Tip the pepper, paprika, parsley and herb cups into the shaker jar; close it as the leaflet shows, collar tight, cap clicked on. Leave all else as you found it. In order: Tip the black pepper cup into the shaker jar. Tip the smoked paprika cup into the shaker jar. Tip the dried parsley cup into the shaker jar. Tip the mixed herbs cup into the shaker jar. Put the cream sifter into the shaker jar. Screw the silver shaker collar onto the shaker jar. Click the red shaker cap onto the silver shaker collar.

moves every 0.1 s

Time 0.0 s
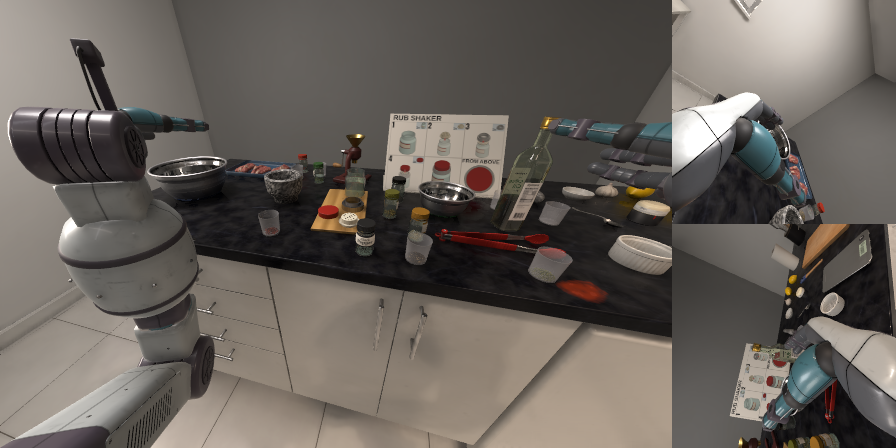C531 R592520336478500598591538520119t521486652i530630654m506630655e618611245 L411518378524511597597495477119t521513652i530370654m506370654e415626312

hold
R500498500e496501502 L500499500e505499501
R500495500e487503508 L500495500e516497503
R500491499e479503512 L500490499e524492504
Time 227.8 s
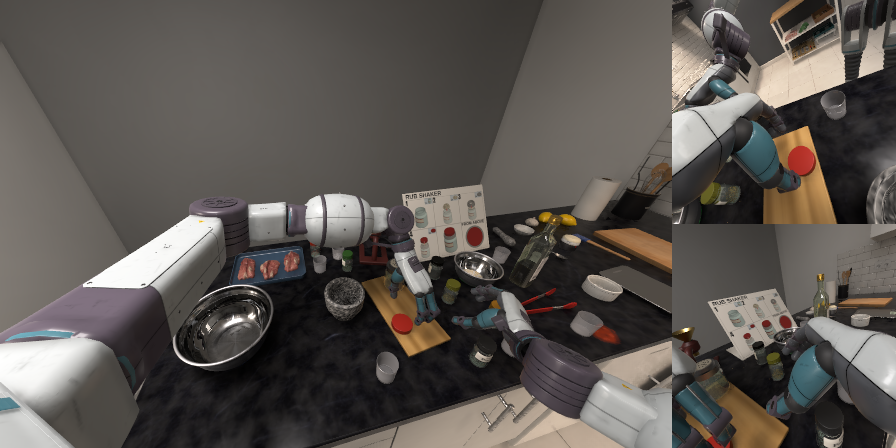C531 R590630349469570564575477562088t521504653i530612655m505612654e655586209 L549638358499600501447499585081t521493653i530391655m506391654e433567358

R510497490498498496500e505488487 L500512493499493499500
R504500497499499498500 L500505498499497499500
R501500500 L500501500
hold
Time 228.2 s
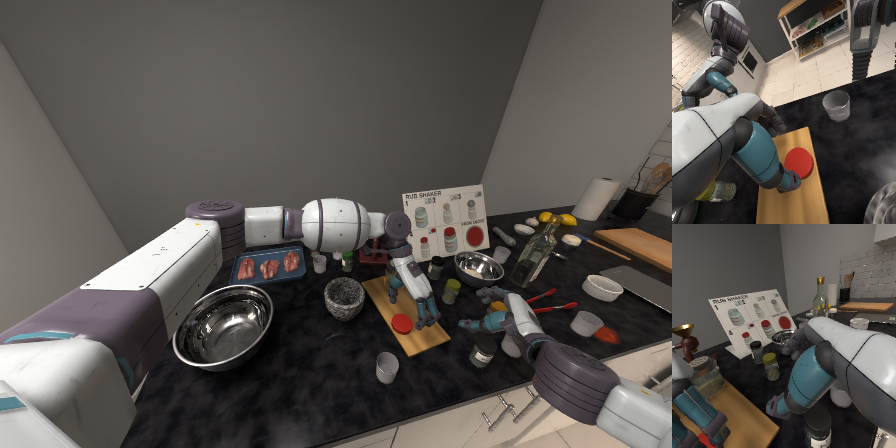C531 R592630347470572563574476563088t521504653i530612655m505612654e656583205 L549640357500600500443500582081t521493653i530391655m506391654e431568357

R500500500
hold
hold
L499505500
L498510501
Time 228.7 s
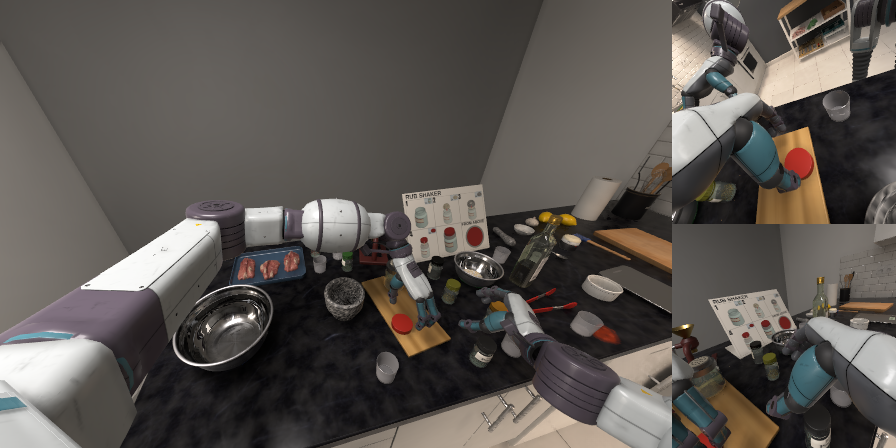C531 R592630347470572563574476563088t521504653i530612655m505612654e656583206 L549640357500600500443500582081t521493653i530391655m506391654e431569357

L497519502
L497526503
L498528502
L499524501e502510498
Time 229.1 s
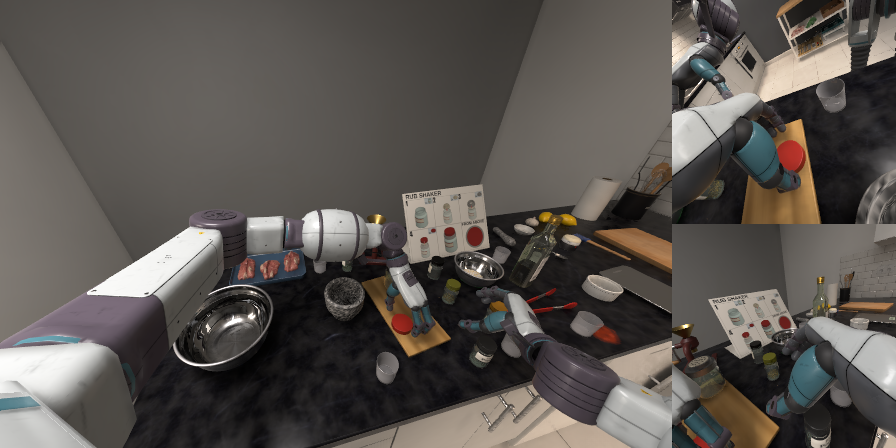C531 R592630347470572563574476563088t521504653i530612655m505612654e656583205 L548651358500600499443500583081t521493653i530391655m506391654e431575356

L500517501e502505499
L500510500
L500505499
Li500499500
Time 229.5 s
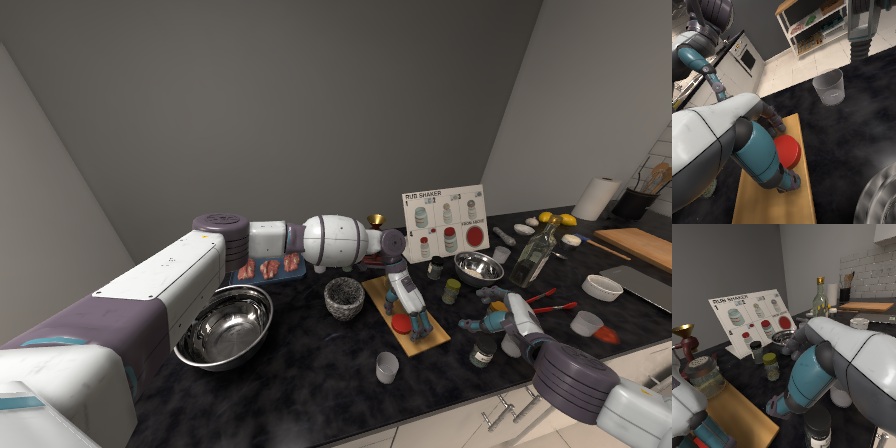C531 R592630347470572563574476563088t521504653i530612655m505612654e656583206 L548655358500600500443500582081t521493653i530392655m506392654e432576356

Lt500496500i500502500m500501500
Lt501492500i500504500m500503500
Lt501488500i500507500m500504500
Lt501477499i500515500m500508500
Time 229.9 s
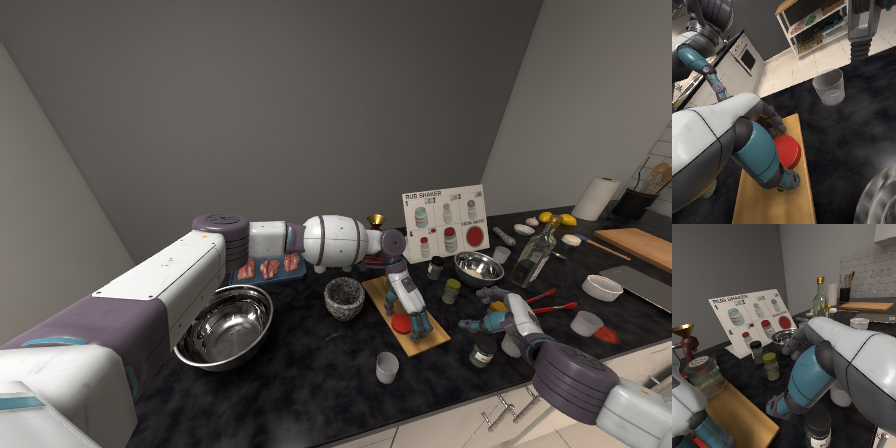C531 R592630347470572563574476563088t521504653i530612655m505612654e656583206 L548655358500600500443500582078t521491653i530393655m506393654e432576356

L499501500t502464495i500524498m500513499
Lt503462492i500526496m500516498
Lt503466491i500526495m500517497
L500501500t503466491i500527495m500518497
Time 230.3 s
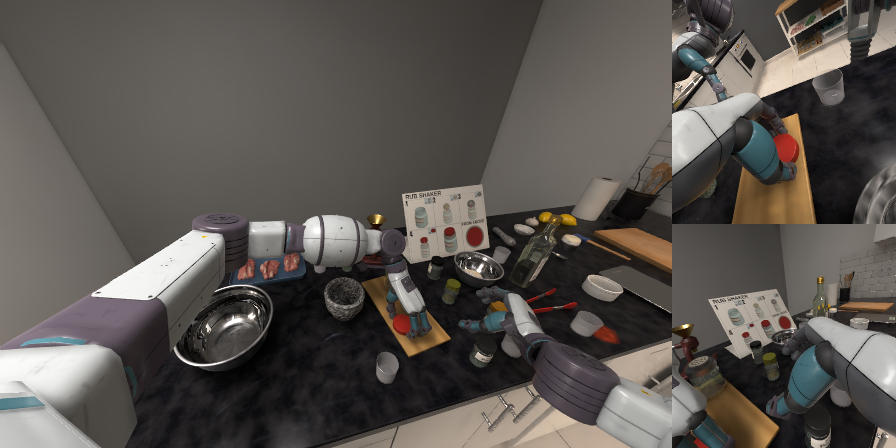C531 R592630347470572563574476563088t521504653i530612655m505612654e656583206 L548655358500600500443500582055t522476653i530402655m505400654e432576356

Lm501517497
Lt502465490
Li499524495
hold
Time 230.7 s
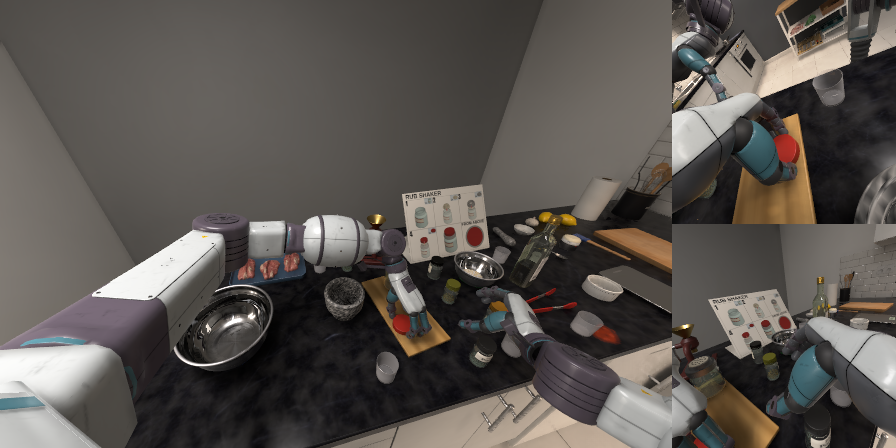C531 R592630347470572563574476563088t521504653i530612655m505612654e656583206 L548655358500600500444500583054t522477653i531404655m506401654e432576356

L500499500
L500496500
L500487500
L500476500
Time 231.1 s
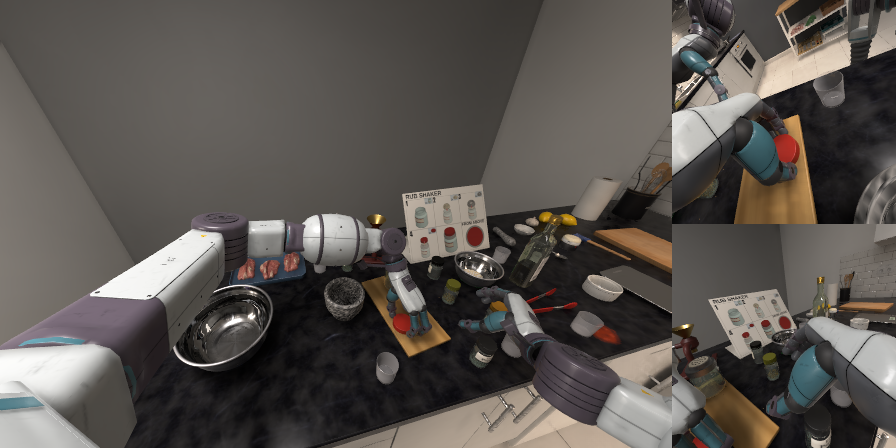C531 R592630347470572563574476563088t521504653i530612655m505612654e656583205 L548654358500600500443500582054t522477653i531404655m506401654e431575356

L500464500500498500500e494480503
L500455501500496500500e492475504
L501452506500495500500e493475503
L502456512499494500500e496479502
